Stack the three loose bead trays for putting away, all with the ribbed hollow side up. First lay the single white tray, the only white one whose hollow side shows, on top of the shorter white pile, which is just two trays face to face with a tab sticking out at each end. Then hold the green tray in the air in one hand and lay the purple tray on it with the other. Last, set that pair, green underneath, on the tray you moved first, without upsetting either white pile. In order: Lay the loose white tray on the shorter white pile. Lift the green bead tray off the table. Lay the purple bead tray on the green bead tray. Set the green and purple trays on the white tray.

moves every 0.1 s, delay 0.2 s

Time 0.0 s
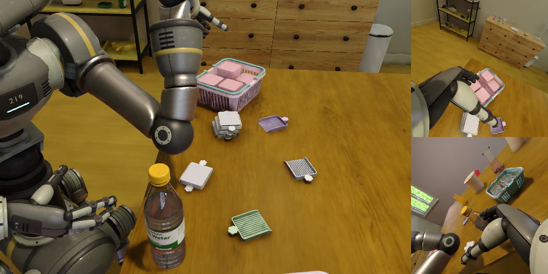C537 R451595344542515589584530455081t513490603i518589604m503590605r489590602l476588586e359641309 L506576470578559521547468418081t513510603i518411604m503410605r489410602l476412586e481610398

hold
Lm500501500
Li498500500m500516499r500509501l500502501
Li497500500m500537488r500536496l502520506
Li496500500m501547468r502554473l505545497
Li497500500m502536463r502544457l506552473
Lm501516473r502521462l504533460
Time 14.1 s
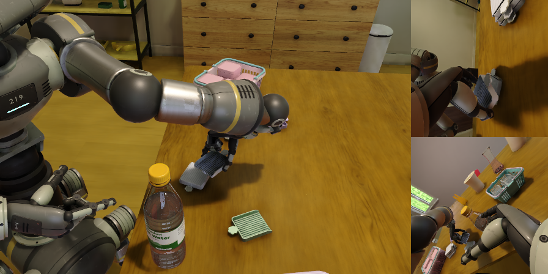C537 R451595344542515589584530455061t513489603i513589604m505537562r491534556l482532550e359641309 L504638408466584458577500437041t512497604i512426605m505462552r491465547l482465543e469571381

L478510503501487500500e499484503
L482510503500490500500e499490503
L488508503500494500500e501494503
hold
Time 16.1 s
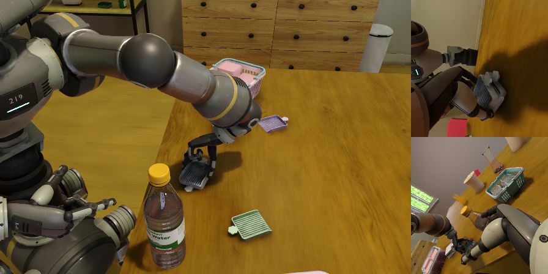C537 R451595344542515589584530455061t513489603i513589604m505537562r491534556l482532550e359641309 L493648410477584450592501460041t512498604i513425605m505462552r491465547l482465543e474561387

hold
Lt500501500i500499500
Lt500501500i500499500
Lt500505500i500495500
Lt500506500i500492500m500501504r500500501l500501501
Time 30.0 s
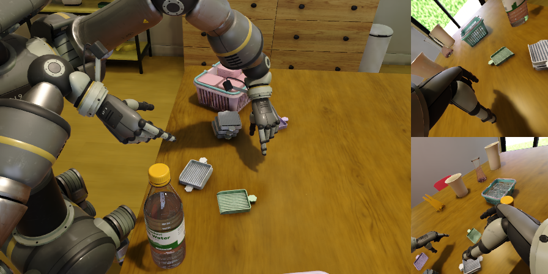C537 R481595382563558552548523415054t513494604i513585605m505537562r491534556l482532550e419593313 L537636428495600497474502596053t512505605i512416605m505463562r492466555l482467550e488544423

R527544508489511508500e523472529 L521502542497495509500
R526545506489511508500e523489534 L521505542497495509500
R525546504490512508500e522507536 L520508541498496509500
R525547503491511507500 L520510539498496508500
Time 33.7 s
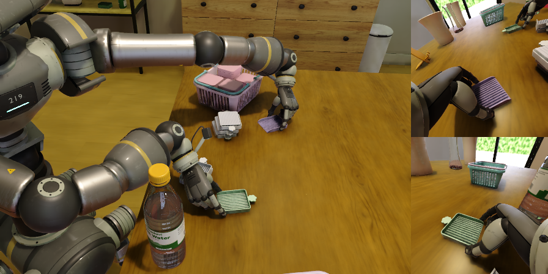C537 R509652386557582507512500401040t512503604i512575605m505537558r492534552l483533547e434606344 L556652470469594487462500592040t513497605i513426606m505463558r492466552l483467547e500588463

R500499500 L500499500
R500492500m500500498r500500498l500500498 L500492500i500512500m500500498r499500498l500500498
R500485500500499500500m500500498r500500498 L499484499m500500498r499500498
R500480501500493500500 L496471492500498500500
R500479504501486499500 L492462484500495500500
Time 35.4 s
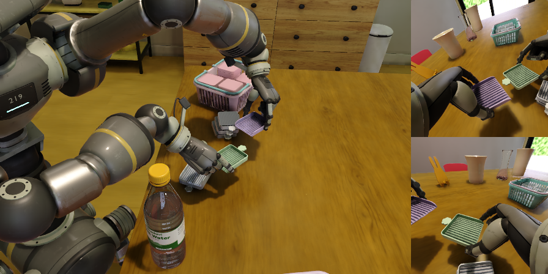C537 R508632401545578543569500427041t513503604i513575605m505538552r491536547l482535542e432593332 L529623424476595479434500575041t513498605i512426606m505462553r492466548l482466543e478539407

R500500501 L486504484e489483505
L491503491e494490504
L496502496e498497501
Le500500500
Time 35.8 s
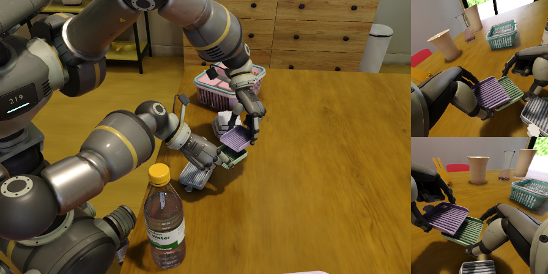C537 R508632402545578543569500427041t513503604i513575605m505538552r491536547l482535542e432593332 L521624415477595478431501573041t513498605i512426606m505462553r492466548l482466543e472532408

hold
hold
L497502496501500501500e498498500
L495504492501500502500t501488501r500499499l500499499e497496501
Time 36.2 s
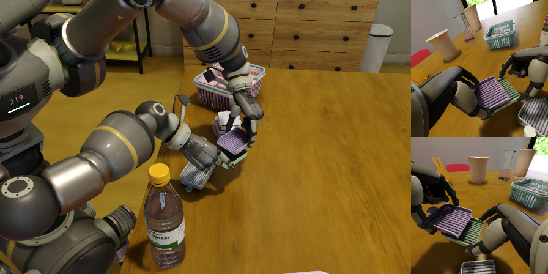C537 R508632402545578543569500427041t513503604i513575605m505538552r491536547l482535542e432594332 L521624414477595478431501573041t513498605i512426606m505462553r492466548l482466543e472532408

L494505491e497495502
L494506493e499496504
L496505495e499498501
L497504498
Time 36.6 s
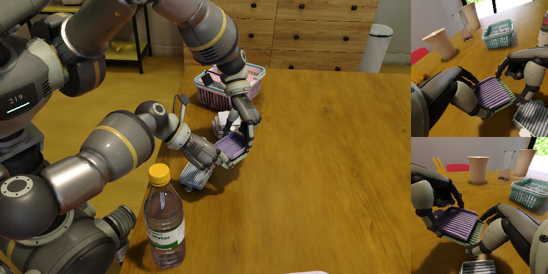C537 R508632402545578543569500427041t513503604i513575605m505538552r491536547l482535542e432593332 L518627411476595479431499573041t513498605i512426606m505462553r492465547l482465542e471530409

L498503499
L500502500
L500501500
hold
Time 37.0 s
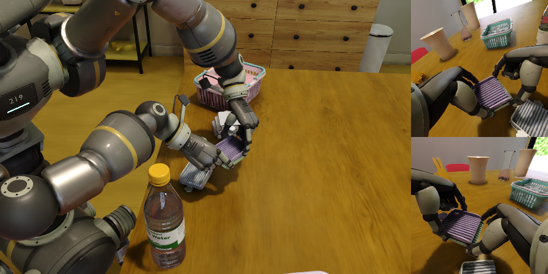C537 R508632402545578543569500427041t513503604i513575605m505538552r491536547l482535542e432593332 L517628410476595479431499573041t513498605i512426606m505462553r492465547l482465542e471530408

hold
Lt500494500i500506500r500499500
Lt501500500i500501500r500500499
Lt500501500i500499500r500501500
Lr500501500
Lt499500500i500499500
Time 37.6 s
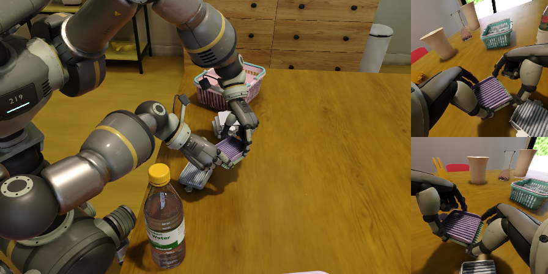C537 R508632402545578543569500427041t513503604i513575605m505538552r491536547l482535542e432593332 L517628410476595479431499573043t513499605i512425606m505462553r492465547l482465542e471531408

Lt500501500i500499500
Lt500504500i500496500
hold
Lt500503500i500495500m500501503r500500502l500500502
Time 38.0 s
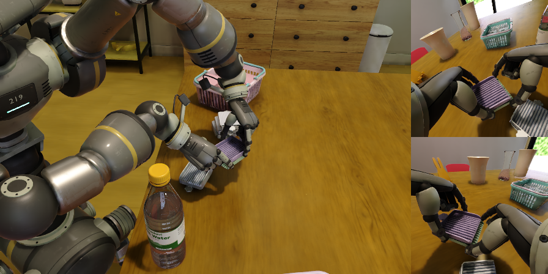C537 R508632402545578543569500427041t513503604i513575605m505538552r491536547l482535542e432593332 L517628410476595479431499573045t513500605i512423606m505462553r492466547l482465542e471531408

Li501496500m500500505r500500504l500501502
L502497502t500501500m500500505r500501504l500502505
L505491504m500500505l500501503
L511482510m500501504r500500505
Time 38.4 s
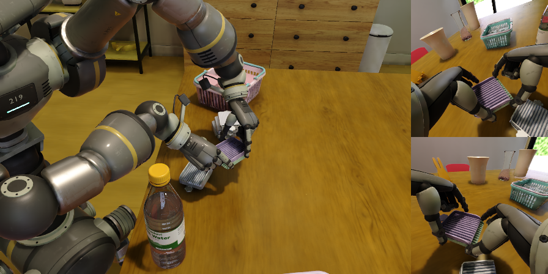C537 R508632402545578543569500427041t513503604i513575605m505538552r491536547l482535542e432593332 L517628410475595479431499573051t513504605i513417606m505463557r492466550l482466544e471530409

L518472517m500501503l501500501
L523472522m500500502l501501503
L525479524l500500501
R499501499500499500500 L522487520l500500501e511501518
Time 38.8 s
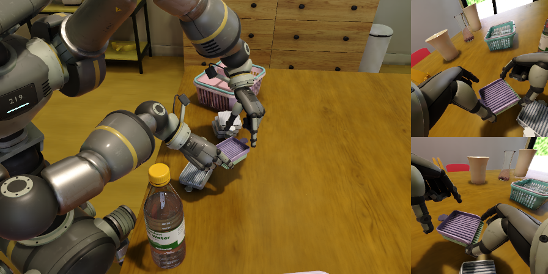C537 R508632402545578543569500427041t513503604i513575605m505538552r491536547l482535542e432593332 L524619416476595478431499573052t513505605i513417606m505464561r492466555l482467547e472528413

R497501499500498500500 L515493514l500500501
R493500499500497499500 L508495507
R490500499500495499500
R487502499499492500500
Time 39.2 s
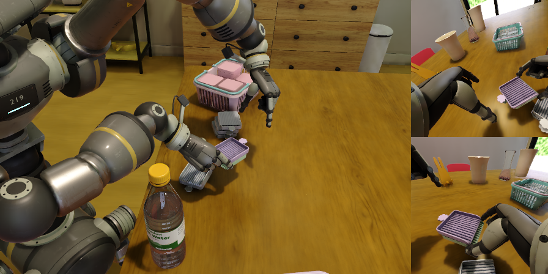C537 R507632401544578544570500429041t513503604i513575605m505538552r491536547l482535542e431594330 L532614423475594479431499573052t513505605i513417606m505463562r492466555l482467549e475528419

R485503499499490500500 L500501500
R483504499500488499500
R481504499500487499500
R481506499499487499500
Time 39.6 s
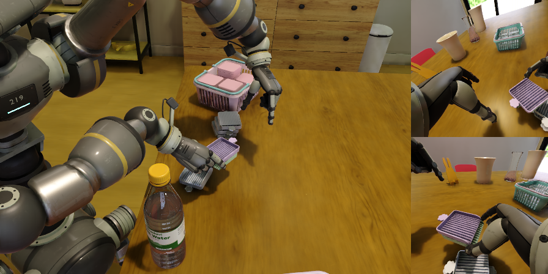C537 R501633401539578549579499439041t513503604i513575605m505538552r491536547l482535542e427594324 L532613424475595479431499573052t513505605i513417606m505463562r492466555l482467550e475528419

R484509499499487499500
R487510499500489499500
R491510499500492500500
R493510499499495500500
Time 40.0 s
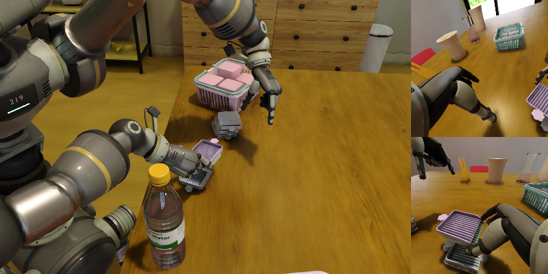C537 R492637401530578555590497457041t513503604i513575605m505538552r491536547l482535542e422595317 L532613424475595478431499573052t513505605i513417606m505463562r492466555l482467550e475528419

R496507500500497500500
R498504500
R500502499500500500500
hold
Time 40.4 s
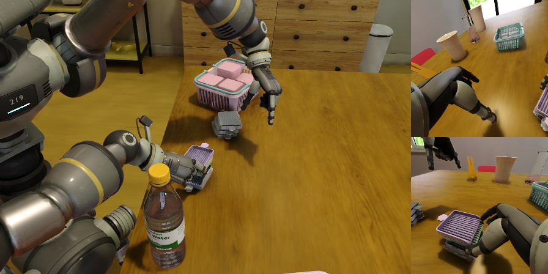C537 R490640401526578557592497462041t513503604i513575605m505538552r491536547l482535542e421596315 L532613424475595478431499573052t513505605i513417606m505463562r492466555l482467550e475528419

Rt500513500
hold
R500503500501500499500
R500507501504500498500
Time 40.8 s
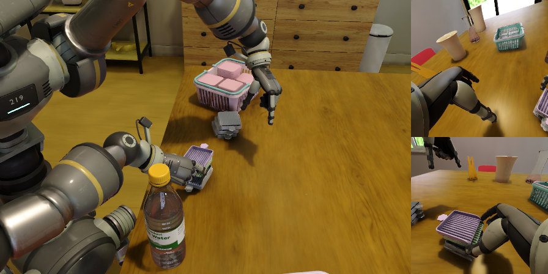C537 R490640401527578556592496461041t512503604i513575605m505538552r491536547l482535542e421596315 L532613424476595479431499573052t513505605i513417606m505463562r492466555l482467550e475528419

R499510500506500498500
R499509500505500498500
R500507500
R500505500
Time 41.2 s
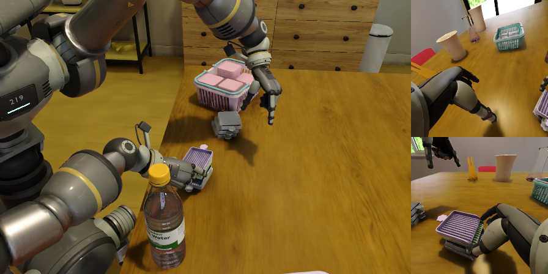C537 R490643401528574561592496461041t512503604i513575605m505538552r491536547l482535542e418603314 L532613424475595479431499573052t513505605i513417606m505463562r492466555l482467550e475528419

R500504500
hold
hold
hold
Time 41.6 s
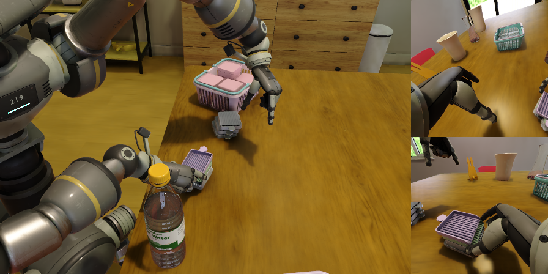C537 R490645401529573562592496461041t513503604i513575605m505538552r491536547l482535542e418604314 L532613424476595478431499573052t513505605i513417606m505463562r492466555l482467550e475528419

hold
Rt500507500i501493500
Rt499500500i500499500
Rt500499500i500501500
